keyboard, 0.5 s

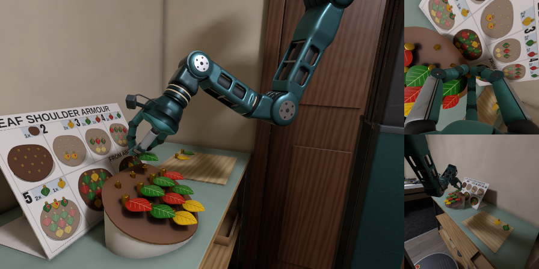R -157 168 576, -62 75 21, -8 -33 94, 7, tips 0 -15 152, 5 3 151, -13 7 152. Base. Camera 356, 1 22 98, 100 -5 0

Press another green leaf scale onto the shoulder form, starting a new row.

> a19 f12 s60 x7 thumb -1 0 -1 middle 0 -1 0
